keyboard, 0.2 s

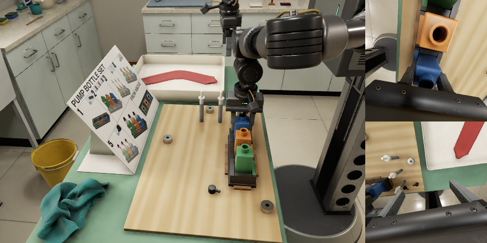R 149 411 1031, 0 100 0, 3 0 100, 110. L 172 577 753, 0 100 0, -99 0 13, 45. Camera 668, -2 59 81, 100 4 0

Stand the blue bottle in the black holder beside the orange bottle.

L> f1 x3
